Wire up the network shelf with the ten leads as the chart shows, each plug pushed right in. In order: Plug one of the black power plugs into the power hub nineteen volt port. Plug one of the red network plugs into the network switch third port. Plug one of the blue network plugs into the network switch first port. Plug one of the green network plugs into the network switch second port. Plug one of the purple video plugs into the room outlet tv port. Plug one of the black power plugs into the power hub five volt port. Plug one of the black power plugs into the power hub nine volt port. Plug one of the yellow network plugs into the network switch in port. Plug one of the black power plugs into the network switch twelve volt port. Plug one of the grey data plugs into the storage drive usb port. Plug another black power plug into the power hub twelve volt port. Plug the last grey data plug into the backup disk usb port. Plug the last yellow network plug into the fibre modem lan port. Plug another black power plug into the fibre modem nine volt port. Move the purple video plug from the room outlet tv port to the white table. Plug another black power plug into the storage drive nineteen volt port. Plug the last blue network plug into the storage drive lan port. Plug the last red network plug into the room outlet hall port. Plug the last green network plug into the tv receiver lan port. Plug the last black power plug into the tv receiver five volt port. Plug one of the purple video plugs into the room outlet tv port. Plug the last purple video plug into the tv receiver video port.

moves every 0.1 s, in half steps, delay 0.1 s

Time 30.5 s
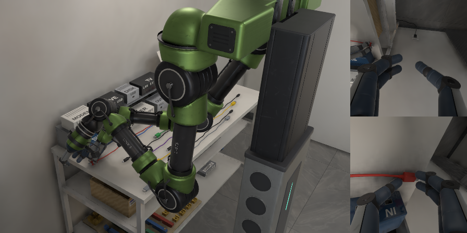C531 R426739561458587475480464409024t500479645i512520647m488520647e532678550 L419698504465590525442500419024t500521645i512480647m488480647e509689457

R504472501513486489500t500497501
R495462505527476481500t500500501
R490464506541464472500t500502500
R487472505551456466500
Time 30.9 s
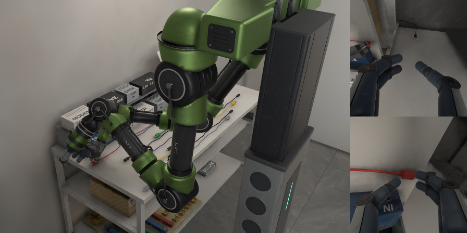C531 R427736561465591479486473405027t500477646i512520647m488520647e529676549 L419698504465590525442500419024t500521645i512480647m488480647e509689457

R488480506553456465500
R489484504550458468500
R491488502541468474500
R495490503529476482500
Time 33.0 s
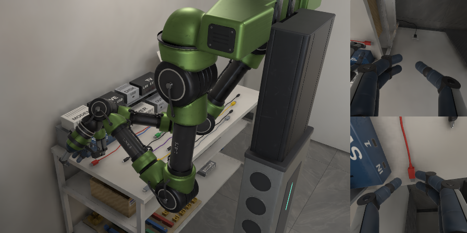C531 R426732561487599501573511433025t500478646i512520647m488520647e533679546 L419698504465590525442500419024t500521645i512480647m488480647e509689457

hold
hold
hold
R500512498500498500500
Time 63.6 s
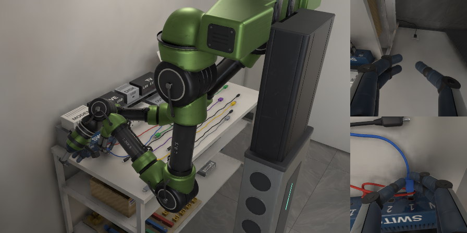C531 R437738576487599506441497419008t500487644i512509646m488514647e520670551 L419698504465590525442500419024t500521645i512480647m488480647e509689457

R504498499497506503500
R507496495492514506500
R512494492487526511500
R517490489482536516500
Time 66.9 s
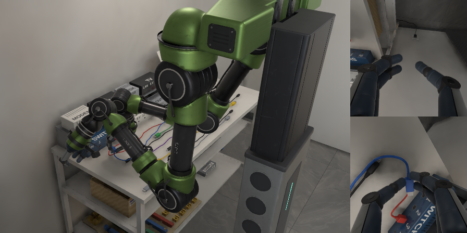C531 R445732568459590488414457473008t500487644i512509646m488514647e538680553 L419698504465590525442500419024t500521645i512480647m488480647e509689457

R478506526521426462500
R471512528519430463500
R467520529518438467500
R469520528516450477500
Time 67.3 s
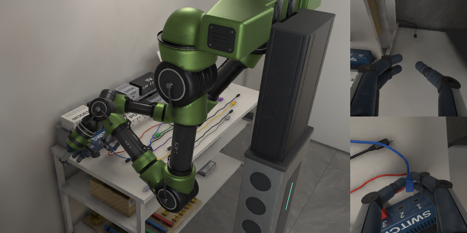C531 R442734572482598487426478436008t500487644i512509646m488514647e524673554 L419698504465590525442500419024t500521645i512480647m488480647e509689457

R475516521512464484500
R485510513508478492500
hold
hold
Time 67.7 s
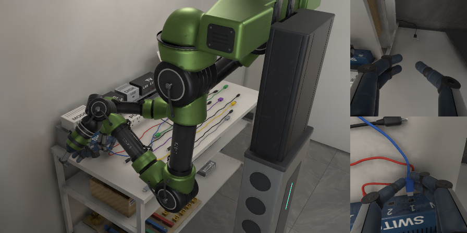C531 R437737576495600492441491420007t500487644i512509646m488514647e514666554 L419698504465590525442500419024t500521645i512480647m488480647e509689457

hold
hold
hold
R504498501
R505498503 B500503499
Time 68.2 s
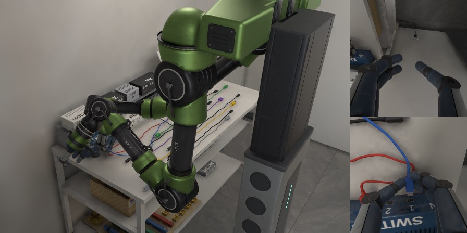C531 R437737576496600493443492418007t500487644i512509646m488514647e514665554 L419698504465590525442500419024t500521645i512480647m488480647e509689457

R511498507 B500506499
R512498511 B501509498
R516498512 B501511498
R519498517500498500500 B502513497
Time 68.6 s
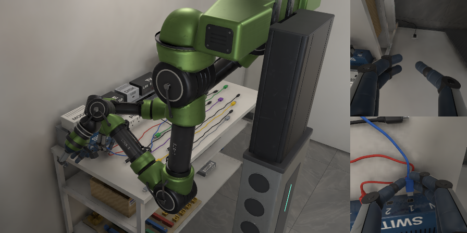C531 R437737576496600492442491419007t500487644i512509646m488514647e513666552 L417698502465590525441500419024t500521645i512480647m488480647e507689455

R522500519 B502514497
R524500522 B502514497
R524498522 B502514497
R524498522500498500500 B502514497
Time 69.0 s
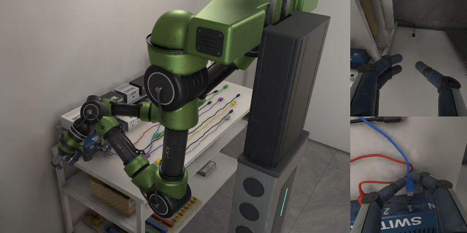C531 R436737576496600492442491419007t500487644i512509646m488514647e513669549 L413698499466590526440500420024t500521645i512480647m488480647e502689451

R522498519 B501513498
R519498517 B501511498
R517498514 B501508498
R514500511 B501506499
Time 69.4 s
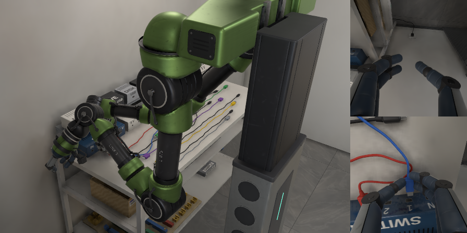C531 R436737576496600492442492419007t500487644i512509646m488514647e513671547 L410698496466590526440500420024t500521645i512480647m488480647e499689448

R510500509
hold
hold
hold
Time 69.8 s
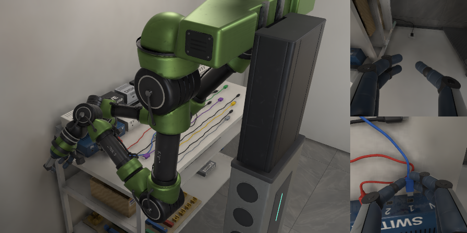C531 R437737576496600492442492419007t500487644i512509646m488514647e513671547 L410698495466590526440500420024t500521645i512480647m488480647e498689447

hold
hold
R500498500
R497498503498500498500
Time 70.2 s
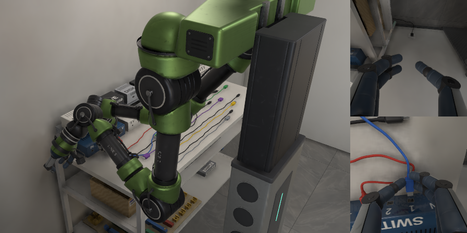C531 R437737576496600492442492419007t500487644i512509646m488514647e513671547 L410698495466590526440500420024t500521645i512480647m488480647e498689447

R494496507498498498500
R492496508
R490498508
R490498508
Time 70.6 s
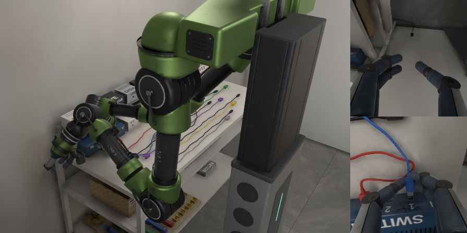C531 R436737577498600492443492418007t500487644i512509646m488514647e511669548 L410698496466590526440500420024t500521645i512480647m488480647e498689447

R490498510
R492498508
R491498510
R490498508
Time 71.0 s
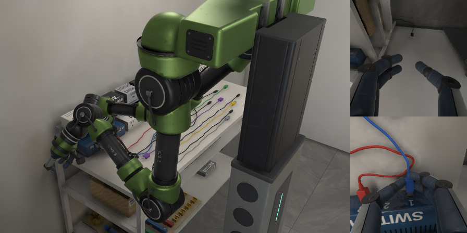C531 R434737579497600492443492418007t500487644i512509646m488514647e509668548 L410698496466590526440500420024t500521645i512480647m488480647e498689447

R490498510
R488498509
R487498511
R487498511
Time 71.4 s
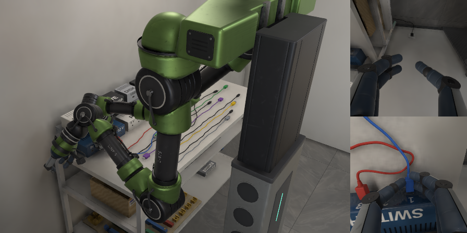C531 R433737580498600492443492418008t500487644i512509646m488514647e507666549 L410698495466590526440500420024t500521645i512480647m488480647e498689447

R485498513
R482498514
R482498516
R482498514
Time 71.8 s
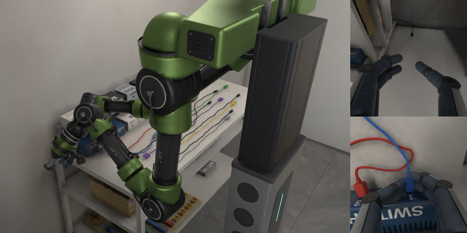C531 R431737581499600491443492418007t500488644i512510646m488514646e504663550 L410698495466590526440500420024t500521645i512480647m488480647e498689447

R480498516
R477498519
R500500502500500500500
R500500502502500502500
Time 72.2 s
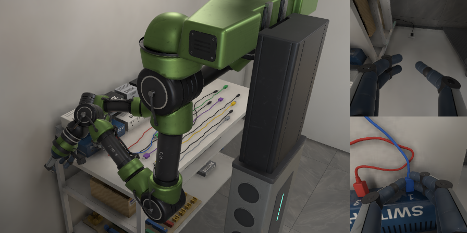C531 R431737581499600491443492418007t500488644i512510646m488514646e503662551 L410697495466590526440500420024t500521645i512480647m488480647e498689448

R500500502
hold
hold
hold
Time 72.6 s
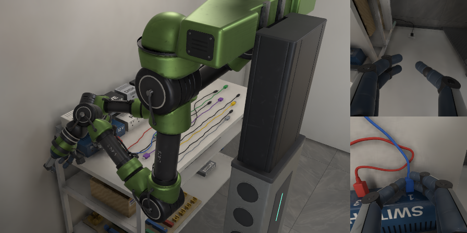C531 R431737581499600491443492418007t500488644i512510646m488514646e504664550 L410698496466590526440500420024t500521645i512480647m488480647e498689448

R500498502502502502500
Rt500512494i500491496m500488495
R500498500t500500499i500502499m500498498
R502496500t500492501i500509501m500505500
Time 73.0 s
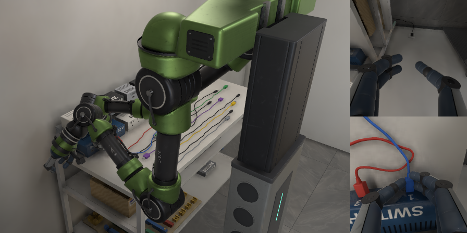C531 R431737581498600491443492418009t500487644i512510646m488515646e505664550 L410698496466590526440500420024t500521645i512480647m488480647e498689448

R505486497502498502500t500491502i500511501m500506500
R512470494502494502500t500492502i500511502
R525452487502478502500t500497500i500505500
R538438484501460504500i500501500
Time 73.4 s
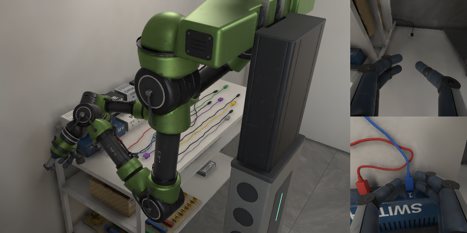C531 R432735580497600492444492417025t500478646i512521647m488520646e506666549 L409698496466590526440500420024t500521645i512480647m488480647e498689447

R551440485503442505500t500501500m500499500
R556450486503428507500i500499500m500499500
R558460489505422507500
R558464491505418507500
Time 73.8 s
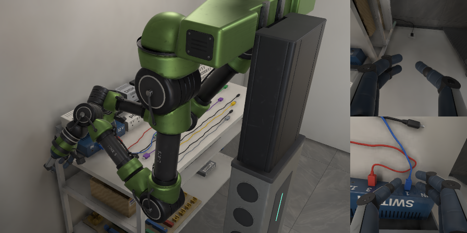C531 R440726578496600492477491403024t500479646i512521647m488520646e522677545 L410698495466590526440500420024t500521645i512480647m488480647e498689447

R558466491505418507500
R558466491505418507500
R558468491505418507500
R558468491504418509500
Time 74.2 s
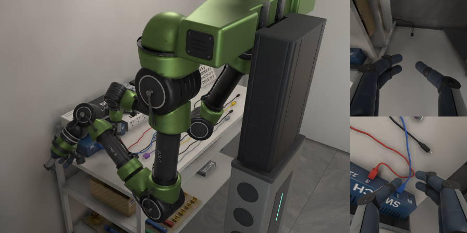C531 R448720576496600492522493403024t500479646i512520647m488520646e536683542 L410698496466590526440500420024t500521645i512480647m488480647e498689447

R558468491504418509500
R556468490504418509500
R551468493505424507500
R545472494503432507500
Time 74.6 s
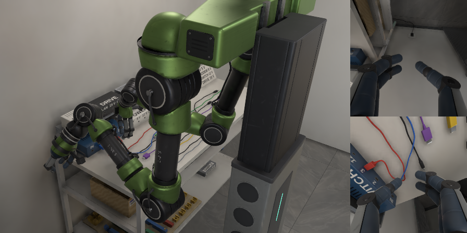C531 R456716575495600492557497418024t500479646i512520647m488520646e546686540 L410698496466590526440500420024t500521645i512480647m488480647e498689447

R534480495503448505500
R526488496501462504500
hold
hold
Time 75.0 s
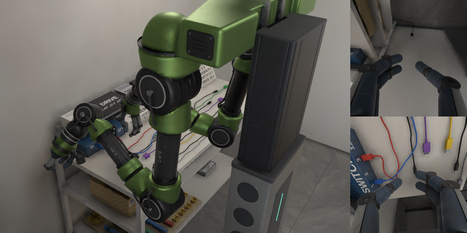C531 R461713575494600492579500438024t500479646i512520647m488520646e554688539 L410698496466590526440500420024t500521645i512480647m488480647e498689447

hold
hold
hold
B500499500
B500492500
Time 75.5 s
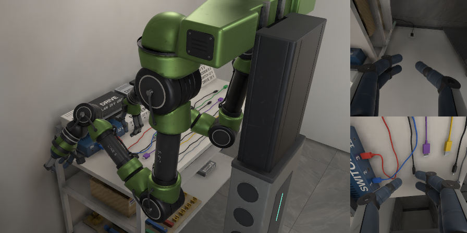C531 R462713575494600492580500440024t500479646i512520647m488520646e554688539 L410698496466590526440500420024t500521645i512480647m488480647e498689448

B500480500
B500465500
B500453500
B500444500
